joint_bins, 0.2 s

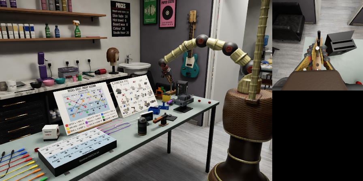R joints -8 49 16 61 -43 68 120, 780 -74 154, 0 -64 -77, -100 0 0, 13. Torso joints 238. Base. Camera -264 1743 629, 62 -74 -27, -77 -64 -1

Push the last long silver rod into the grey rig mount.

128 124 127 129 129 131 125 12 128 128 128 128
